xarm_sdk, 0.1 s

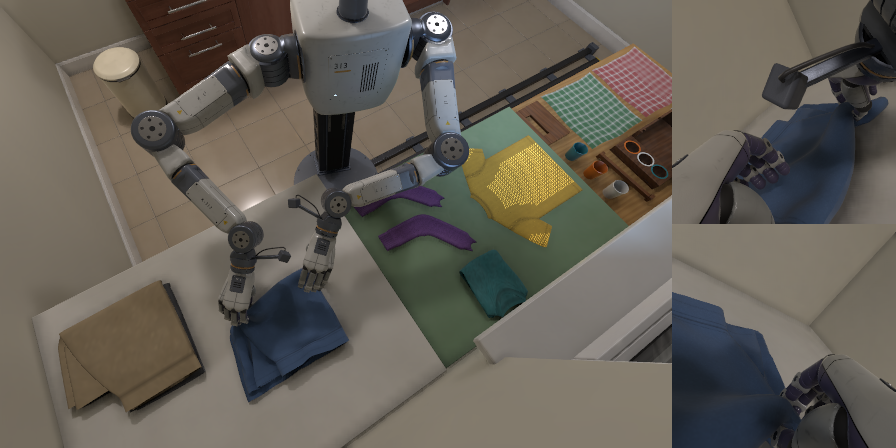R 658 -420 31, 33 -14 -93, 86 -37 36, 6, tips 17 41 122, 20 62 125, 4 63 124, -13 60 122, -28 60 109. L 595 -244 54, 25 -32 -91, -87 34 -36, 57, tips 14 -11 124, 21 -83 125, 4 -83 125, -13 -83 121, -28 -86 109. Base. Camera 796 -230 914, -36 11 -93, 22 97 3
right.set_servo_cartesian([658.1, -420.2, 31.3, 159.0, 0.1, 66.7])
right.set_gripper_position(53)
right.move_thumb(16.7, 41.5, 121.7)
right.move_index(20.0, 62.1, 124.8)
right.move_middle(4.1, 62.7, 124.3)
right.move_ring(-13.2, 59.8, 122.4)
right.move_little(-27.9, 60.2, 109.5)
left.set_servo_cartesian([594.7, -244.1, 54.4, -158.5, -11.3, -115.7])
left.set_gripper_position(502)
left.move_thumb(14.4, -11.0, 124.2)
left.move_index(21.1, -82.6, 124.9)
left.move_middle(3.7, -82.8, 125.0)
left.move_ring(-12.6, -83.4, 121.2)
left.move_little(-27.8, -85.7, 109.3)
base.move(0.0, 0.0, 0.0)

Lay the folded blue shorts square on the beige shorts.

right.set_servo_cartesian([658.1, -420.1, 33.1, 159.0, 0.1, 66.6])
right.set_gripper_position(0)
right.move_thumb(18.9, 62.7, 111.5)
right.move_index(20.0, 45.1, 119.8)
right.move_middle(4.8, 57.5, 122.0)
right.move_ring(-13.0, 57.9, 121.9)
right.move_little(-27.9, 60.1, 109.5)
left.set_servo_cartesian([591.9, -240.6, 71.4, -158.5, -11.3, -115.7])
left.set_gripper_position(505)
left.move_thumb(14.5, -10.7, 124.2)
left.move_index(21.1, -82.8, 124.9)
left.move_middle(3.7, -83.0, 125.0)
left.move_ring(-12.5, -83.6, 121.2)
left.move_little(-27.7, -85.7, 109.3)
